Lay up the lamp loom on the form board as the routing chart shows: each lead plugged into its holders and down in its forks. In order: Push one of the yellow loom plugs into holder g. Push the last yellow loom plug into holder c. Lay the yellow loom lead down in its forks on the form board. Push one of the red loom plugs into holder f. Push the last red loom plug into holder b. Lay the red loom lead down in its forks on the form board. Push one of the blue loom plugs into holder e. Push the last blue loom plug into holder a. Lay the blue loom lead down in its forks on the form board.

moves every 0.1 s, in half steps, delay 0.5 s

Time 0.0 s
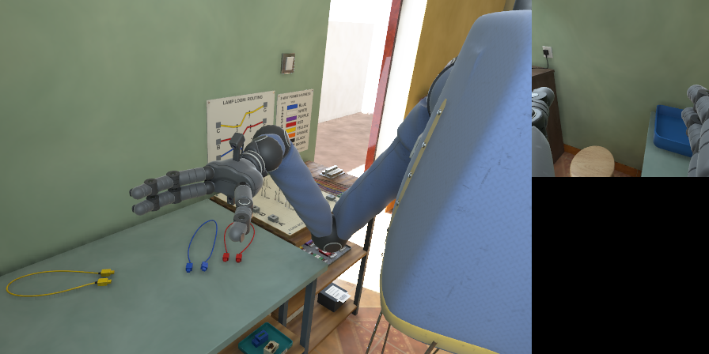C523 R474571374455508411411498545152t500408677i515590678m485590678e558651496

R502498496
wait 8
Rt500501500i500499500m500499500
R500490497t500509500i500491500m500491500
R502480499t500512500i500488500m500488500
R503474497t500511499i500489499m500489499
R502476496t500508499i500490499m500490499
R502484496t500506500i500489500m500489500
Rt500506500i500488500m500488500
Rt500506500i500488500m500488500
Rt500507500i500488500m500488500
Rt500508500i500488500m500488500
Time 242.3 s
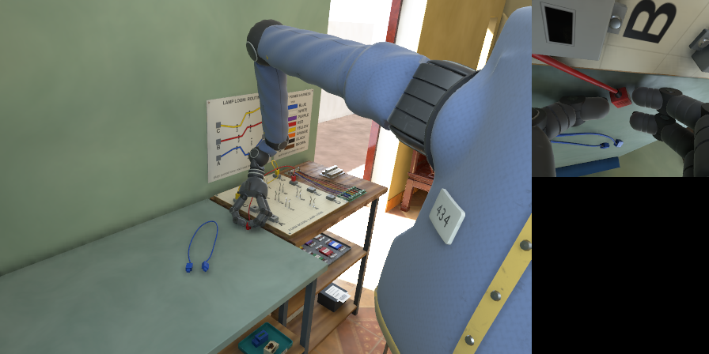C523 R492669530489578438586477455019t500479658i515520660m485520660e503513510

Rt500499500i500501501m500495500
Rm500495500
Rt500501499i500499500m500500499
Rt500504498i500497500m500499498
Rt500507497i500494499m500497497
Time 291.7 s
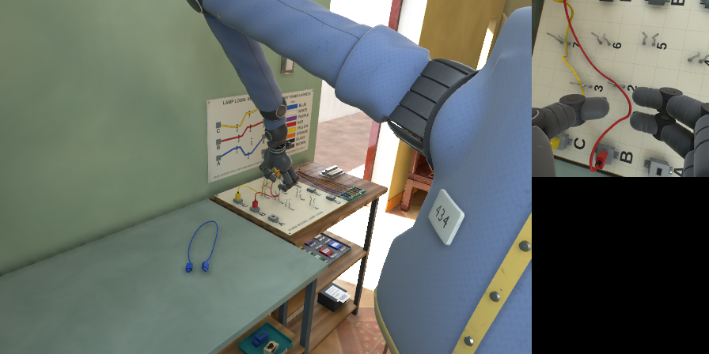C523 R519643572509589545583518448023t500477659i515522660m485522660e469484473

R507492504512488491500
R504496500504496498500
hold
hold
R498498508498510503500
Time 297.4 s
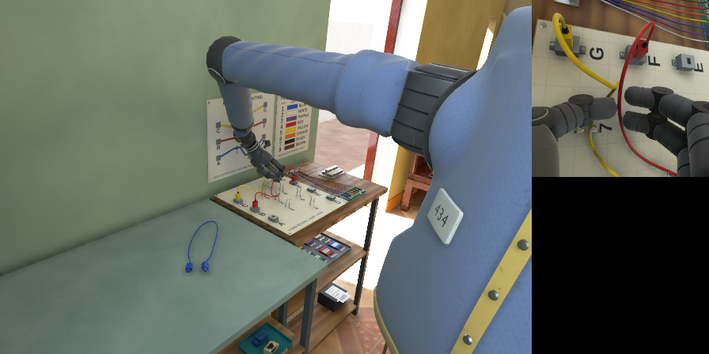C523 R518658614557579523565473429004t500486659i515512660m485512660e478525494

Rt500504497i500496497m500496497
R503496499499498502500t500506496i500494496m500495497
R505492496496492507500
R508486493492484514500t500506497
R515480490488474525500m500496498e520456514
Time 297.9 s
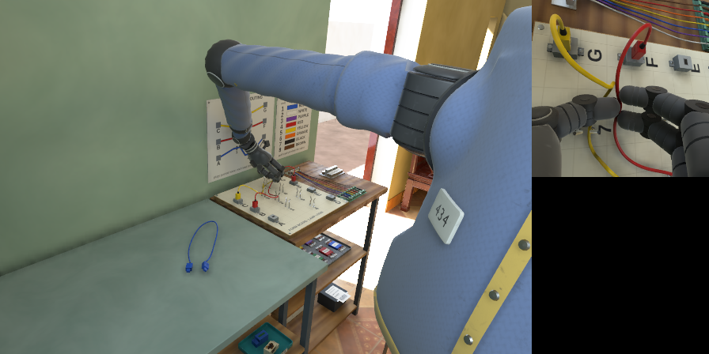C523 R519658614558578523565473429000t500488660i515507662m485507662e478525493

R522476490484464532500e534450524
R527478490483460538500
R531484490485460542500
R537492491487460543500
R539496492489462544500
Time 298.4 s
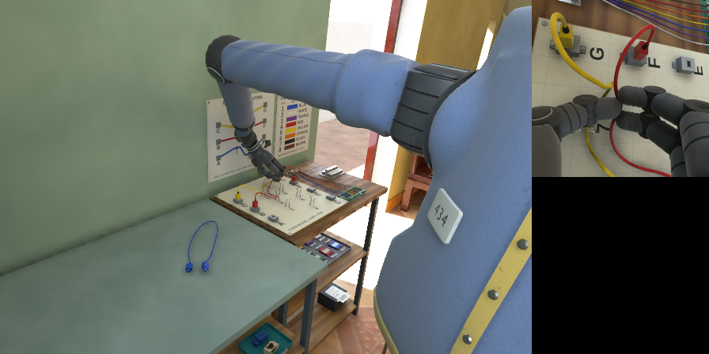C523 R519657614553582524570474434000t500489659i515507661m485506660e479521494

R540502495486464545500
R534508497484464544500
R527512497485472535500
R517510498488480525500
hold
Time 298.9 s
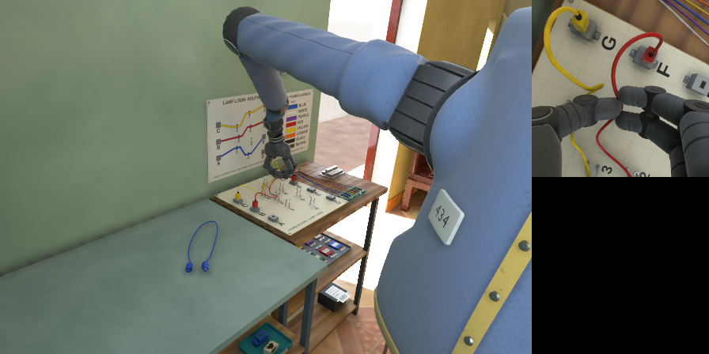C523 R526653611509597523595498469000t500489659i515507661m485505660e496504504

R504498498497496505500
hold
hold
hold
hold
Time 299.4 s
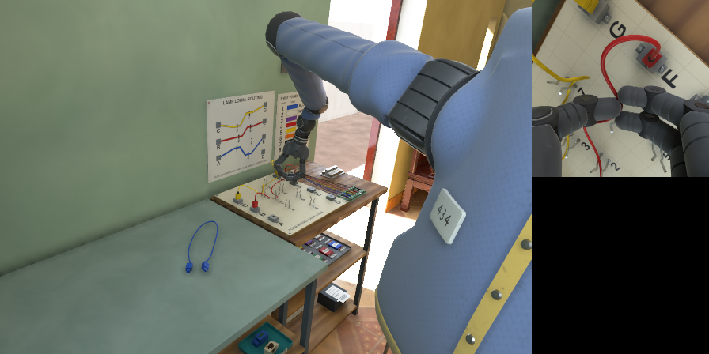C523 R531656611476597510597524491000t500489659i515507661m485505660e518508517

R501498498
hold
hold
hold
R505496496
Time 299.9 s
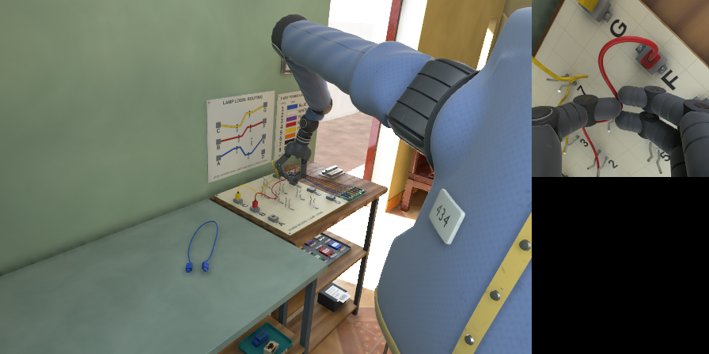C523 R531656611475596509596525492000t500489659i515507661m485505660e520509518

R506496494501498498500
R508498491499496497500
R510500487499496497500
R510506490499498497500
R506510494499498497500
R504510498498498499500
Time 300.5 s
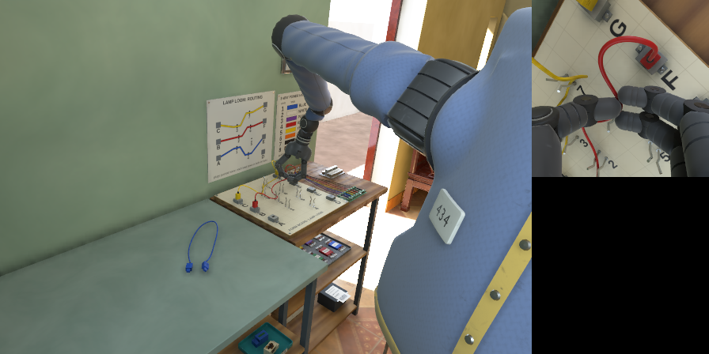C523 R531656611476597509597525493000t500489659i515507661m485505660e519509517

R502506497
R502502497
hold
hold
hold
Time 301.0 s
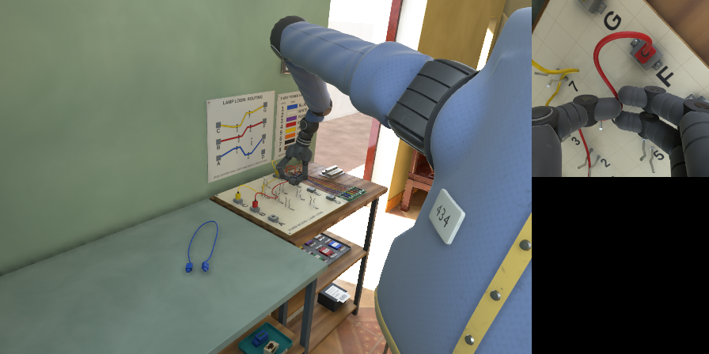C523 R533659609478597507597523495000t500489659i515507661m485505660e519510518

hold
R502496497
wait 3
R502500497498500499500
R502504497496498500500
R501510498496496500500
R501516498496496500500
R502518497497496498500
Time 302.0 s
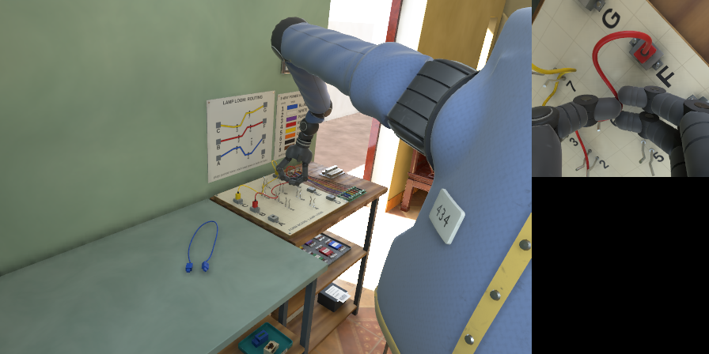C523 R533659609478597507597523495000t500489659i515507661m485505660e520510518

R502516497495496497500
R501512498
R501508498497498501500
hold
hold
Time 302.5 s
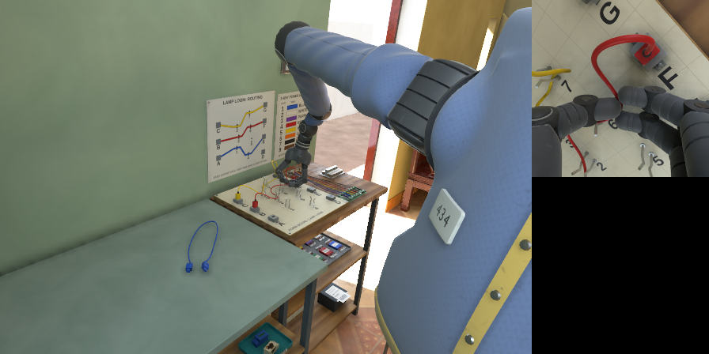C523 R533663609478598503597522496000t500489659i515507661m485505660e522513519

R502496497
hold
hold
R506496497499500497500
R511496497497500494500
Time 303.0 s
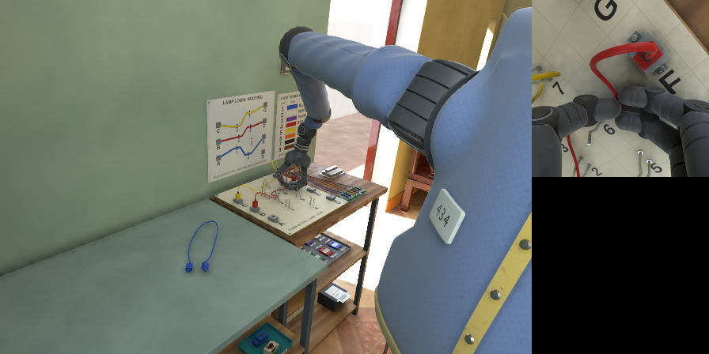C523 R533666609479598500598521498000t500489659i515507661m485505660e525516521

R518496497495498488500
R524498498495498485500
R524498498496498484500
R525496496493500484500
R521496496494500487500
R517496498496500491500
R508496498
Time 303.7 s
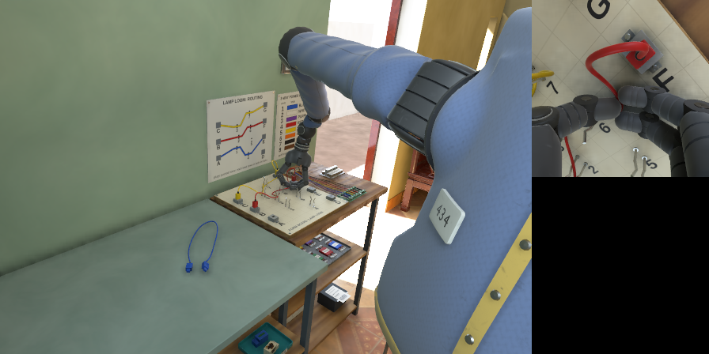C523 R535666608484599498599516498000t500489659i515507661m485505660e525516520

hold
hold
hold
Rt500504498i500497498m500499499
Rt500497499i500504499m500506500
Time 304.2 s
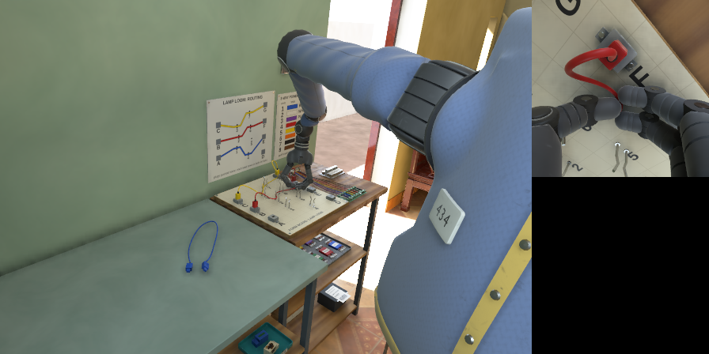C523 R541666608496600493600504497000t500489659i515507661m485505660e524518520

Rt500490499i500512499m500514500
Rt500488500i500514500m500515500
Rt500490500i500512500m500511500
Rt500496500i500506500m500509501
Ri500502500m500507501
hold
Rm500505501
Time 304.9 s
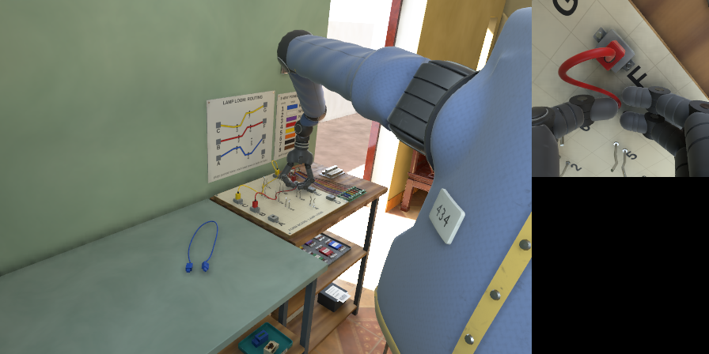C523 R541666608496600493600504497007t500483658i515513660m485513660e524518520

Rm500505502
R503494495504498500500m500504502
R502484492509496501500
R501466487514494499500m500501501
R501448482520492498500m500498500
R497442473526490499500m500497499
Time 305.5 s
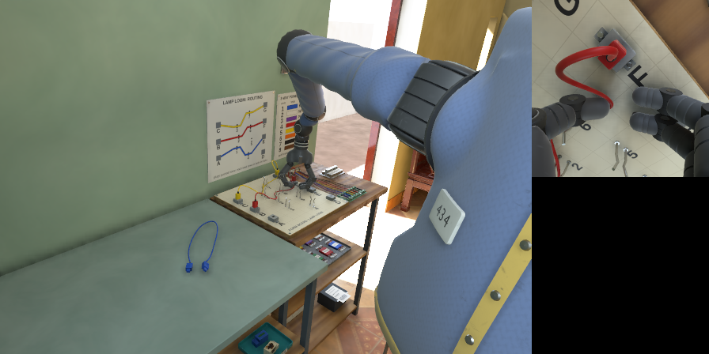C523 R541665608497600493600503497022t500477658i515522660m485522659e524518520

R498446460531488502500e418460451
R498456443534484505500e421460445
R496464426538478510500m500499500e427470447
R494472414541476512500
R495476405545476514500
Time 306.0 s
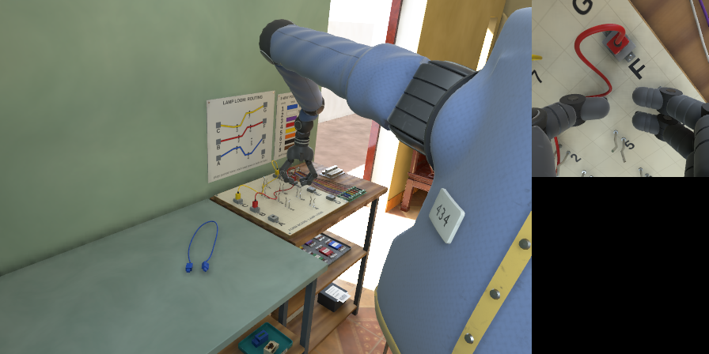C523 R540656605497600508600502504023t500477658i515522660m485523661e506509511

R495478400546476512500
R493480399547476511500
R493482411543478509500
R497488434533484507500e520506518
R499492462520492505500
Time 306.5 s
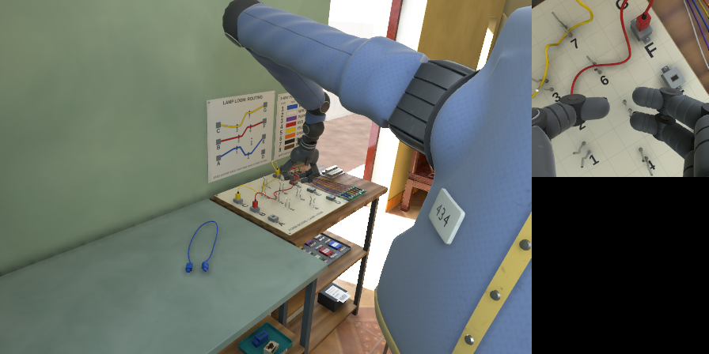C523 R539647589486591538597505523022t500477658i515522660m485522660e489500498

R499496486
R500498496501498503500
hold
hold
R490498478491500508500t500498500i500502500m500502500
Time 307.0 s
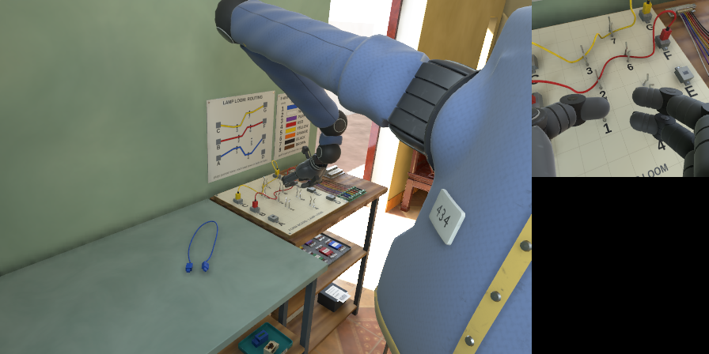C523 R537642567471571564591499541022t500477658i515522660m485522660e484498494

R475500451481502517500
R459504423468504523500
R443506403457504526500
R432506394451502525500e512472500
R427508394447502520500e504474493
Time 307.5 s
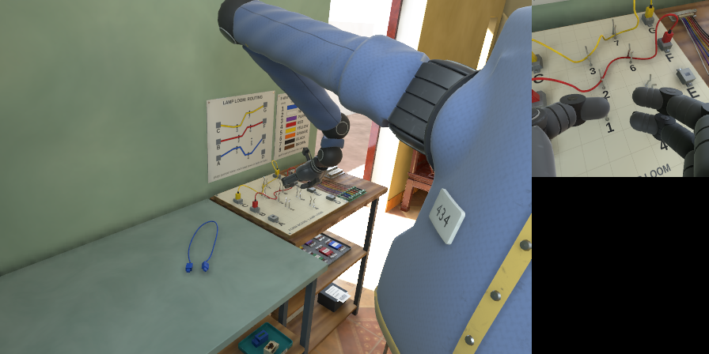C523 R535642565469571564591502542023t500477658i515522660m485522660e486498496

R426508396443502516500
R422506398440502507500
R421506400438502499500
R419506400437504489500
R414504405434506478500
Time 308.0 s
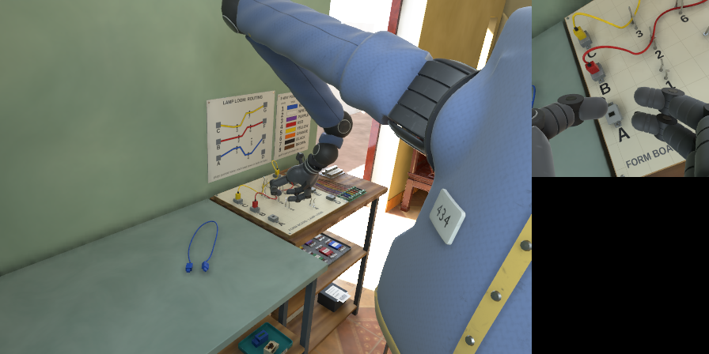C523 R521645543457580541589532532026t500475658i515524660m485524660e488492496

R410504407433506468500
R408506411436508459500
R407510412440508452500e462514462
R404516415446508446500
R406518419451508444500
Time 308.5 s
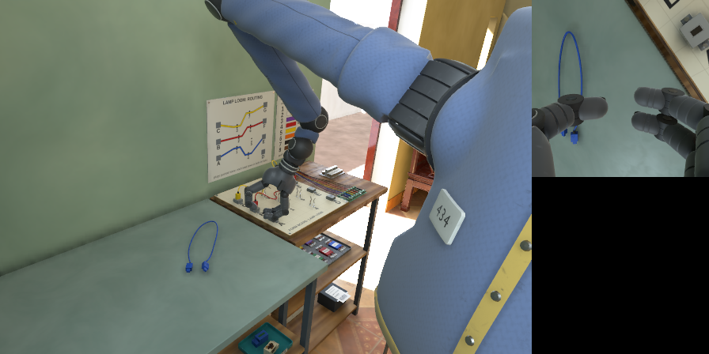C523 R497648512459591491591541502026t500475658i515524660m485524660e476485481

R424518436465506452500
R447512456479504465500
R473504475489502482500
hold
R502498497500502500500
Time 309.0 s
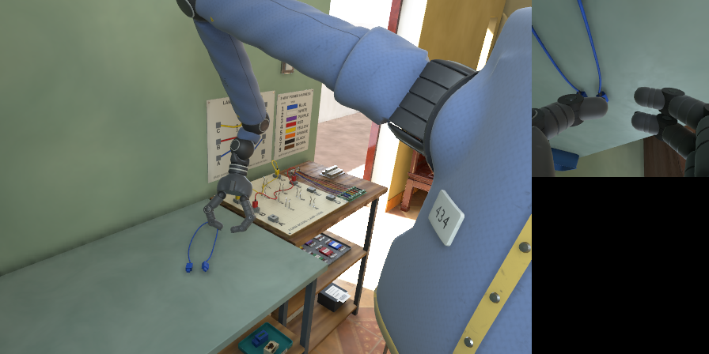C523 R475652490491586449598500483026t500475658i515524660m485524660e466486471

hold
R501498498500500500500
R501500498t500499500i500501500m500501500
R501510491499500502500
R499524481499500506500
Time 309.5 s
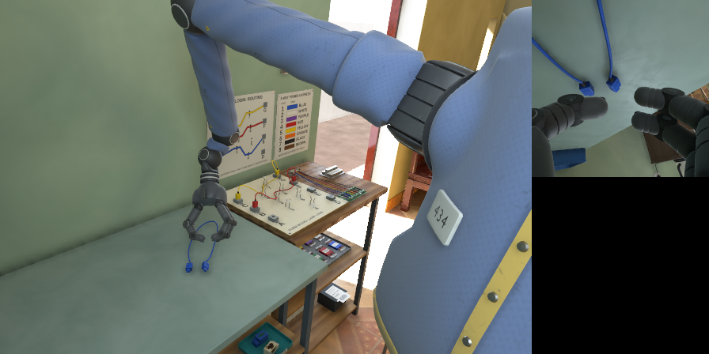C523 R465655482507578437595477481026t500475658i515524660m485524660e464493472

R498542471498500508500t500499500
R495552465498500508500
R496550467498500508500
R500536472e488548500
R504522472e476544482
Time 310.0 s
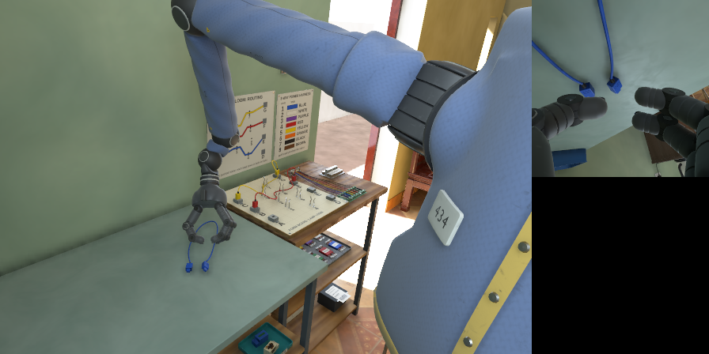C523 R465658480505577437596478481028t500474658i515524660m485524660e464495472

R504510468e476532477
R504504472
R505504480i500502502
R505504487i500503503
Rt500500501
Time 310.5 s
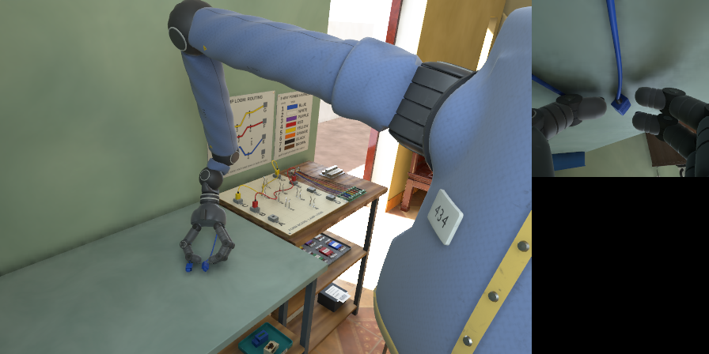C523 R464669473502576435597482482028t500474658i515524660m485525660e461504472

Ri500504504
Ri500505505
hold
R503500495
R503498495i500506506
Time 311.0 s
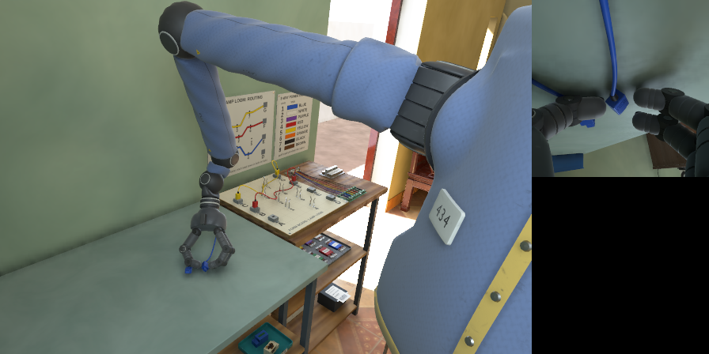C523 R464670469501577436597483482028t500473658i515523657m485525660e457506467

R501498494i500506505
R502500492
R504504493i500505504
R505508496499502502500
R504508498
Ri500505504
Rt500501499
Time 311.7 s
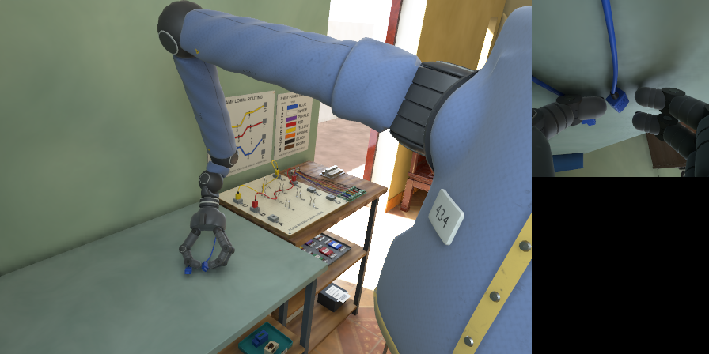C523 R464669468502577436597482482029t500474659i515525661m485525660e457506467

hold
hold
R502502501
R502498504
R501498505
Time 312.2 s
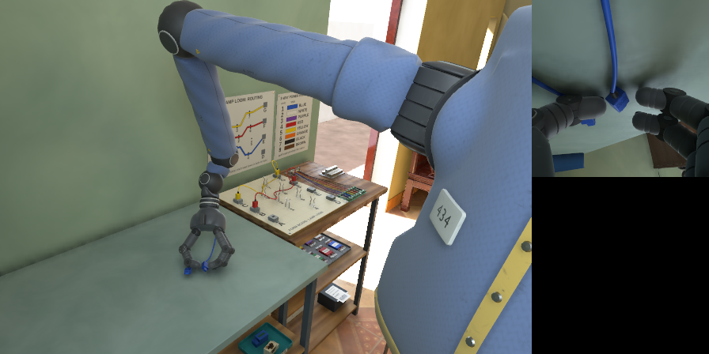C523 R464669468501577436597483481029t500474658i515525660m485525660e457506467

R503502506
Ri500502502
R505506503500500500500t500499500i500500501
hold
Ri500499501
Ri500499500
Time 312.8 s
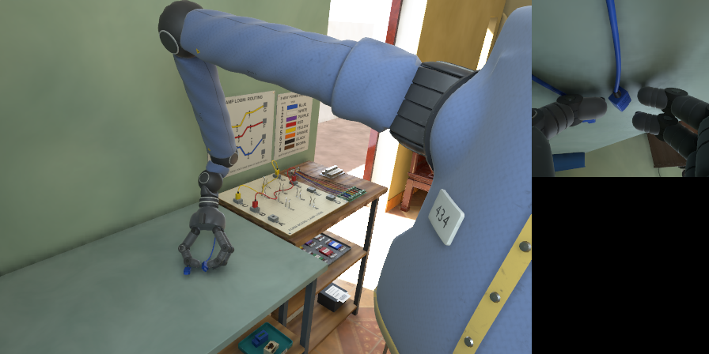C523 R463669469501577436597483481030t500474658i515528662m485525660e457506467

Rt500500501i500498500
hold
Rt500500501i500497500
Rt500504500i500494500m500496500
R504502500t500505500m500495500
